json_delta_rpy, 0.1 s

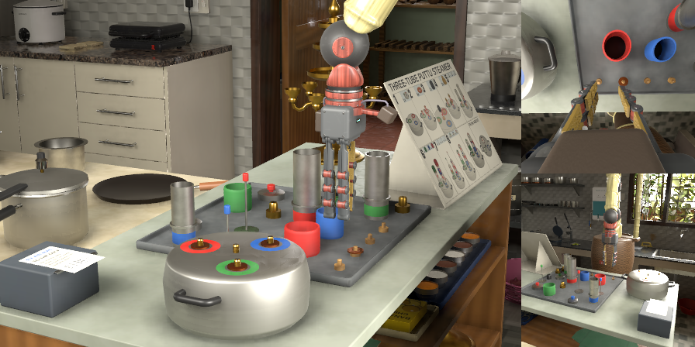R 485 187 118, 0 1 -100, 9 -100 -1, 44. Base. Camera -153 1505 571, 50 -82 -26, -85 -52 -1

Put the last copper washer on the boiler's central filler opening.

{"arm": {"position": {"x": -1.0, "y": -11.7, "z": -11.3}}}
